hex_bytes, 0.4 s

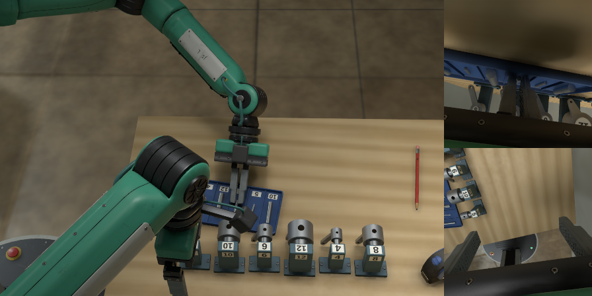R -91 816 452, 0 100 0, -14 0 -99, 110. L -23 1118 759, -14 64 -76, 98 1 -17, 6. Camera 1137, -4 78 63, 100 5 0

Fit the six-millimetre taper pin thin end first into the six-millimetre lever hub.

80080080080080080000076A81378A80C88088BFFF
